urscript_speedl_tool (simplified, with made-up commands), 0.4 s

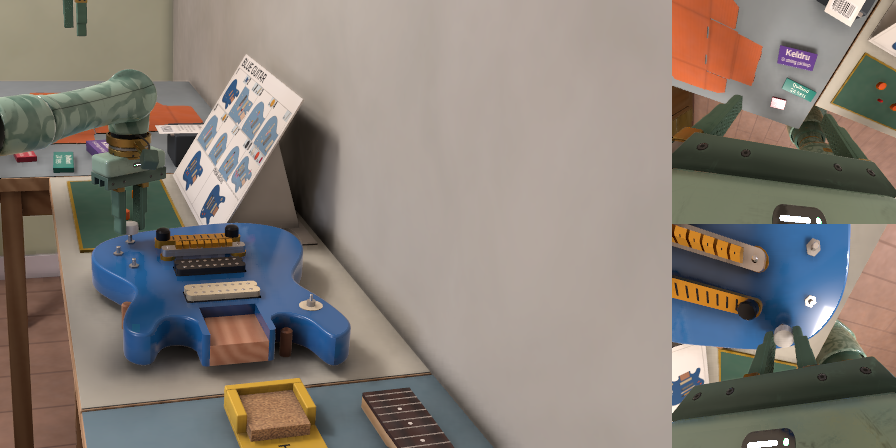R -301 539 1434, 0 100 0, -69 0 -72, 25. L -565 335 2123, 0 100 0, 47 0 -88, 110. Base. Camera 627, 2 34 94, 100 -7 0

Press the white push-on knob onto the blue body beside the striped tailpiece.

right: speedl(in_tool([-0.002, -0.001, 0.018, 0.00, 0.00, 0.00]), a=5)
right: rq_move(216)
left: speedl(in_tool([0.000, 0.000, 0.000, 0.00, 0.00, 0.00]), a=5)
left: rq_move(0)
set_base([0.000, 0.000, 0.000])
